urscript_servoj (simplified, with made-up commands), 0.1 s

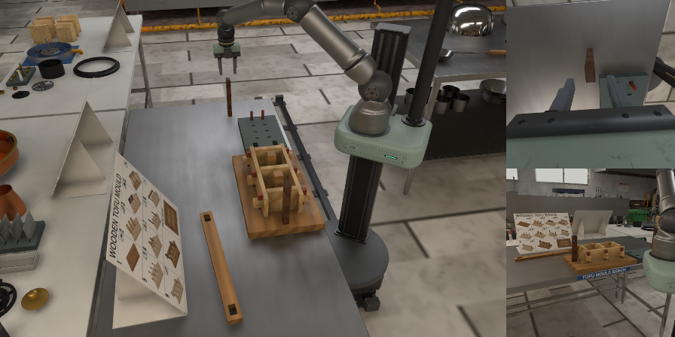R joints 87 46 -15 68 12 67 40, -27 -638 219, 0 0 -100, -60 80 0, 50. Torso joints 582. Base. Camera 1421 211 969, -71 -36 -61, -45 90 -1
servoj([1.5260, 0.8085, -0.2696, 1.1905, 0.2098, 1.1729, 0.6975])
rq_move(140)
set_torso([0.582])
set_base([0.000, 0.000, 0.0000])

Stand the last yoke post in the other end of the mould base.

servoj([1.5214, 0.8197, -0.2714, 1.2198, 0.2151, 1.1251, 0.7019])
set_base([0.000, 0.000, 0.0001])
